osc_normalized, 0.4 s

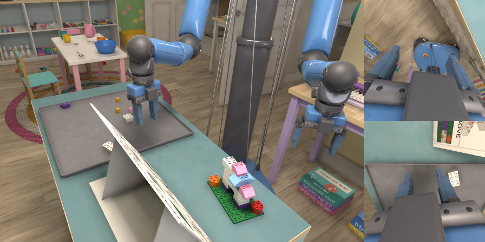R 530 -281 945, 4 7 -100, 87 -50 0, 47. L 491 228 935, 0 0 -100, 0 -100 0, 94. Base. Camera 1198 21 1394, -82 -23 -53, -29 96 4

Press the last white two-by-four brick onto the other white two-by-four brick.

[0.169, -0.509, -0.176, -0.054, 0.035, 0.150, -0.01, 0.000, 0.000, 0.000, 0.000, 0.000, 0.000, -1.00, 0.000, 0.000, 0.000]
